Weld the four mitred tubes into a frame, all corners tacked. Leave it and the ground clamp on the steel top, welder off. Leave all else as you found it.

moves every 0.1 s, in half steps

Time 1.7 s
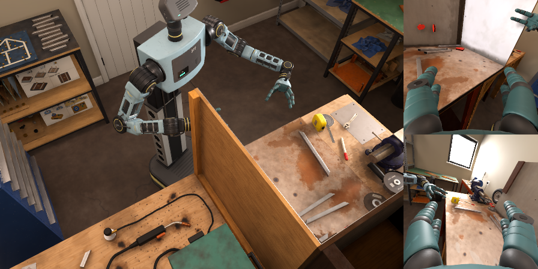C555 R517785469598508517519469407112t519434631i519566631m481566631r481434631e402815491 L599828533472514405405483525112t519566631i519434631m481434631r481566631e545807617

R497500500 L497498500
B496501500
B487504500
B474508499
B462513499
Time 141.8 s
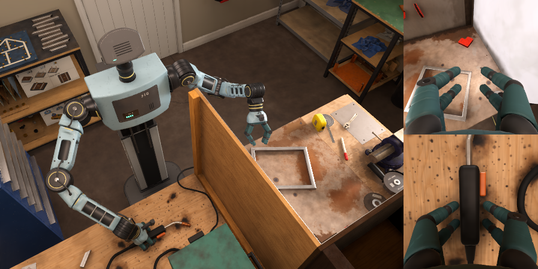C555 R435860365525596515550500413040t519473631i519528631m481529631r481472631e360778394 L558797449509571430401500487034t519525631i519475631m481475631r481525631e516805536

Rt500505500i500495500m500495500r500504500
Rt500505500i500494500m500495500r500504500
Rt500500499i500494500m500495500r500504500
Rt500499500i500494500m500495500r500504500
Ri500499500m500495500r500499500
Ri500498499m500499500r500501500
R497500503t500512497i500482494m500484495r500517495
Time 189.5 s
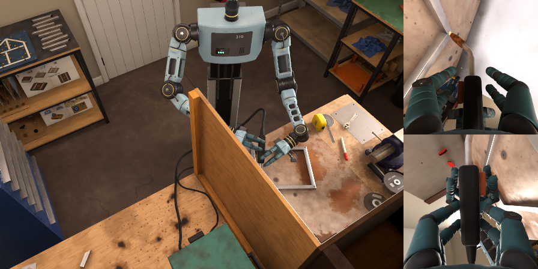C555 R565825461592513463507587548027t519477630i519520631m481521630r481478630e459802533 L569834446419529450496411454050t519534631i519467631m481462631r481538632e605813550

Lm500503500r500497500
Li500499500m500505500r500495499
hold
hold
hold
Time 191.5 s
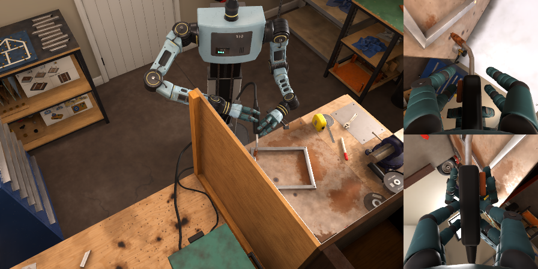C555 R562817500595527483487582556027t519477630i519520631m481521630r481478630e439777525 L567827486427527437515417447052t519534631i519466631m481465631r481534631e602821597

R495492594509486508500 L497500601506486508500
R496494570507490507500 L499500575505490507500
R497496541
L499500518
hold
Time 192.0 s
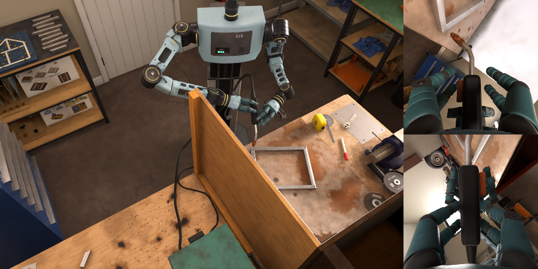C555 R561816512595531491479579557027t519477630i519520631m481521630r481478630e438770523 L567827499430526433522419445052t519534631i519466631m481465631r481534631e598817612

hold
hold
hold
hold
hold
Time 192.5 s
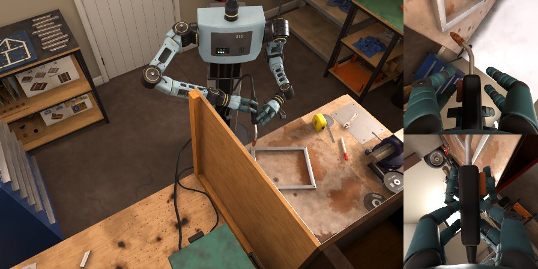C555 R561816513595531491479579557027t519477630i519520631m481521630r481478630e438770523 L567827499430526434522419445052t519534631i519466631m481465631r481534631e598817612

L502500504
hold
L502500504
hold
hold
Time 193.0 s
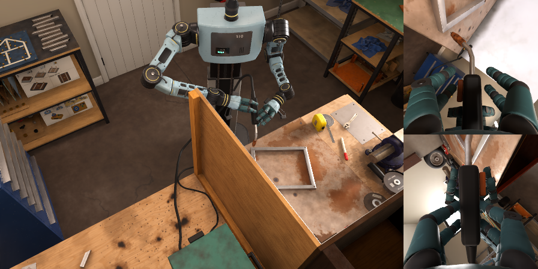C555 R561816512595531491479579557027t519477630i519520631m481521630r481478630e438770523 L567827499430526434522419445052t519534631i519466631m481465631r481534631e598816612

R500506506 L499510501500498500500
R500514506 L499518501
R500518506 L499522501499498501500
R500516506 L500518503
R502514504 L500516503
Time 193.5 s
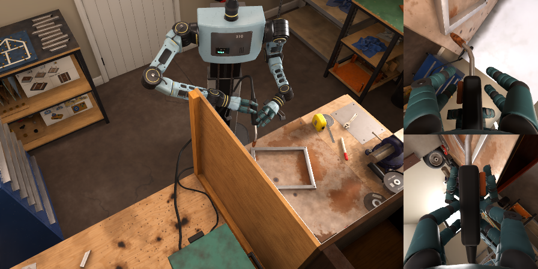C555 R561819513595531491479579557027t519477630i519520631m481521630r481478630e438773524 L567830499430525433523419446052t519534631i519466631m481465631r481534631e597816613

R500510503 L500512503
R500506503
hold
hold
hold
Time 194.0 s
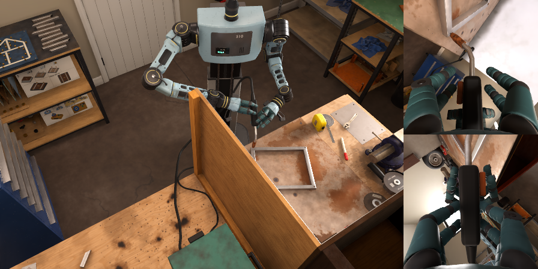C555 R561820513595531491479579557027t519477630i519520631m481521630r481478630e438774524 L567832499430525433523419446052t519534631i519466631m481465631r481534631e597816613

Lt500494500i500506500m500506500r500494500
Lt500488500i500512500m500512500r500488500
Lm500512500
Lt500496499i500509498m500510498r500491498
Lt500490496i500520492m500525491r500478492
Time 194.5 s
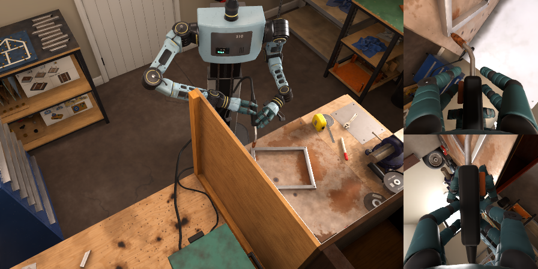C555 R561820513595531491479579557027t519477630i519520631m481521630r481478630e438774524 L567832499430525433523419446030t519523631i519477631m481470632r481527631e597816613

Lt500482492i500531485m500537483r500465484
Lt500485493i500524488m500534485r500468486
Lt500494498i500509496m500528489r500473489
Lt500512506i500479510m500503501r500497501
Lm500504501
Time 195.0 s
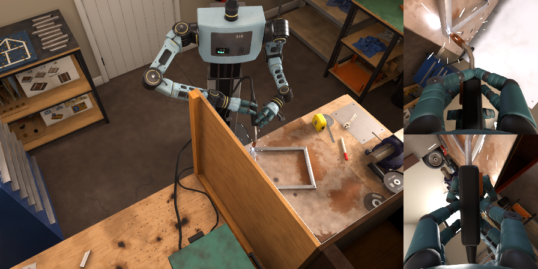C555 R561820513595531492479579557027t519477630i519520631m481521630r481478630e438774524 L567832499431525433523419446001t519513627i519496624m481474631r481525630e597816613

Lm500505501r500495501
Lm500509499
R502498504503502500500 Lm500511499r500491500
Li500499500m500512498r500491499
R502498507 L502498504m500514497r500490498
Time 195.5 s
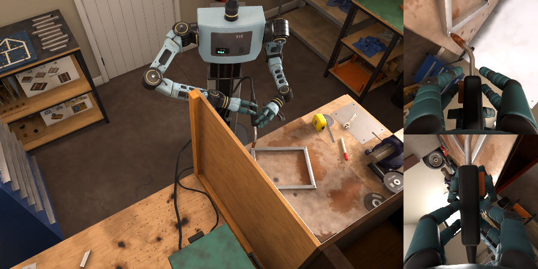C555 R561820513595531491479579557027t519477630i519520631m481521630r481478630e438774524 L567832499430525433523419446028t519522631i519478631m481472633r481527633e597816613

L503498506m500514497r500489498
R503498508 Lm500515496r500489497
Lm500516496r500488497
Lm500517496r500488497
L500500503m500518495r500487496
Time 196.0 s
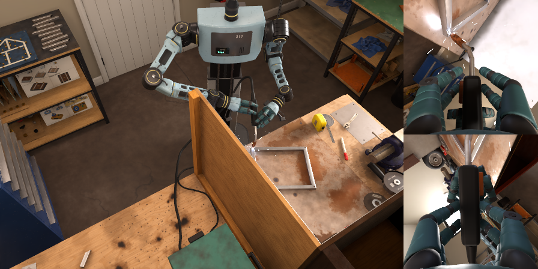C555 R561820513595531491479579557027t519477630i519520631m481521630r481478630e439774524 L567832500430525433523419446028t519522631i519478631m481473632r481525632e597816613

Lm500518495
Lm500519495r500486496
Lm500519494
Lm500519494r500485495
Lm500520493r500484495
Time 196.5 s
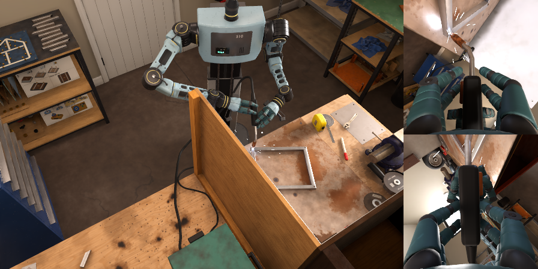C555 R561820513595531491479579557027t519477630i519520631m481521630r481478630e439774524 L567832500430525433523419446028t519522631i519478631m481475632r481526632e597816613

hold
Lm500520493r500483495
Lm500521493r500482494
Lr500481494
Lm500522492
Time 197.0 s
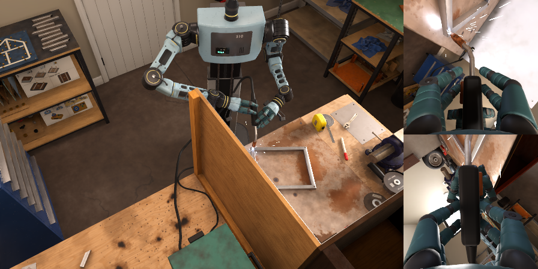C555 R561820513595531491479579557027t519477630i519520631m481521630r481478630e439774524 L567832500430525433523419446028t519522631i519478631m481475632r481526632e597816613

R500498503 Lr500480494
R499498501 L499498501m500523492r500479493
hold
Lm500523491r500478493
Lm500524491
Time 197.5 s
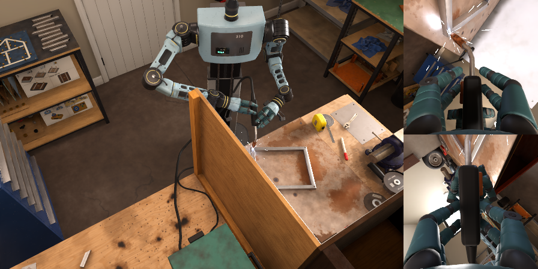C555 R561820513595531491479579557027t519477630i519520631m481521630r481478630e438774524 L567832500430525433523419446028t519522631i519478631m481475632r481526632e597816613

Lr500477492
Lm500525490r500476492
Rt499527487
Lt500505501i500496500m500517495r500484496
Lt500512500i500488500m500487500r500513500
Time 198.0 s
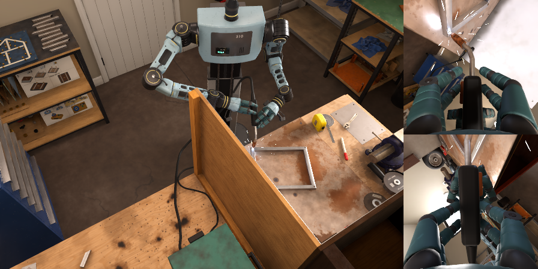C555 R561820513595531491479579557027t518477630i519520631m481521630r481478630e438774524 L567832499430525433523419446029t519523631i519478631m481475632r481526632e597816613

hold
Li500491500m500487500r500513500
Lm500491499r500507500
R500496503 Lm500499500r500499500
Lm500504499r500496499
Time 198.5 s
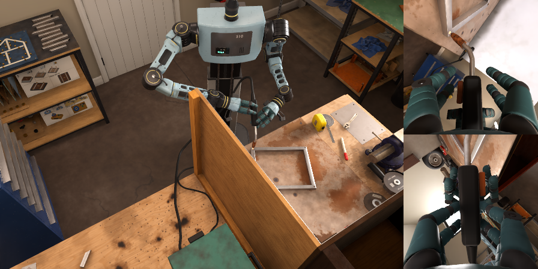C555 R561820513595531491479579557027t518477630i519520631m481521630r481478630e438774524 L567832499430525433523419446051t519534631i519466631m481460631r481538632e597816613

hold
hold
Lm500502500r500499500
hold
hold
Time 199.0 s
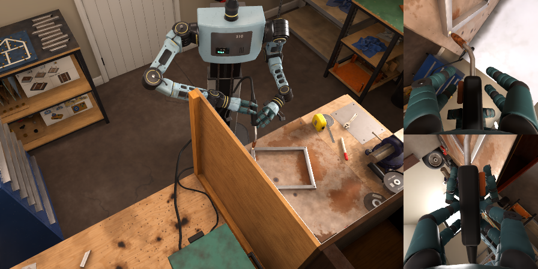C555 R561820513595531491479579557027t518477630i519520631m481521630r481478630e438774524 L567832500430525433523419446052t519534631i519466631m481465631r481534631e597816613

R500480503 L500482503500498500500
R500466503 L500466503503498500500
R500466503 L500466503
L500476503501498501500
hold
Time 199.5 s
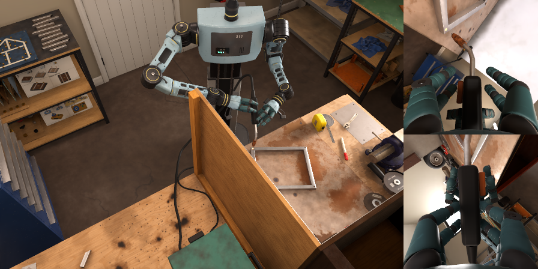C555 R561816513595531491479579557027t518477630i519520631m481521630r481478630e438770523 L567828499431526432523420445052t519534631i519466631m481466631r481534631e597816613

R502494504 L500496503
hold
hold
R503506500 L503508500497502500500
R506514497 L506518497496502499500
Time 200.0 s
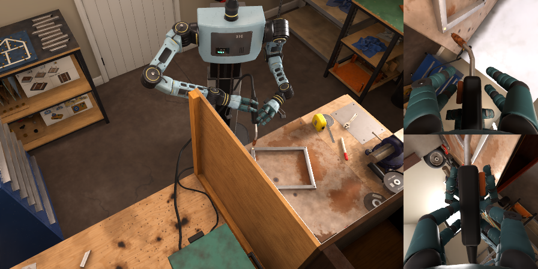C555 R561816513595531491479579557027t518477630i519520631m481521630r481478630e438770523 L567827499431526432524420445052t519534631i519466631m481466631r481534631e597816613

R507520495 L507522495
R506518497 L506522497
R503516500 L503518500
R501512501 L501514501
hold
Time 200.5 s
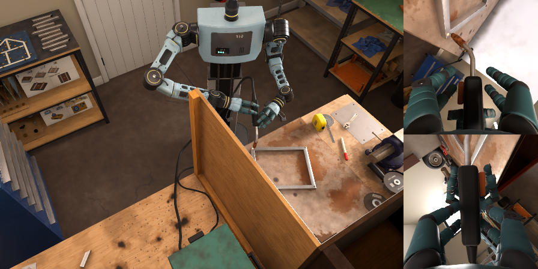C555 R562820512595531492479579557027t518477630i519520631m481521630r481478630e439774524 L568832498431525432523419446052t519534631i519466631m481466631r481534631e597817612

hold
hold
hold
hold
hold
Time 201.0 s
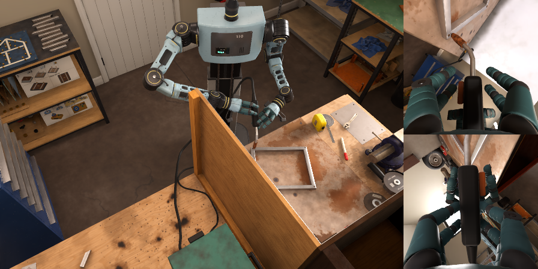C555 R562820512595531491479579557027t518477630i519520631m481521630r481478630e439774524 L568832498431525432523419446052t519534631i519466631m481466631r481534631e597817612

R499500504
L500498503499500501500
hold
hold
hold
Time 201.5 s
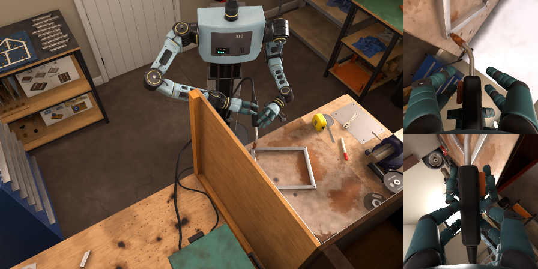C555 R562821512595531491479579557027t518477630i519520631m481521630r481478630e439775524 L568832498431524432524419447052t519534631i519466631m481466631r481534631e597817612

hold
Lt500488500i500512500m500512500r500488500
hold
Lt500498499i500504499m500504499r500496499
Lt500495498i500513496m500516496r500487496
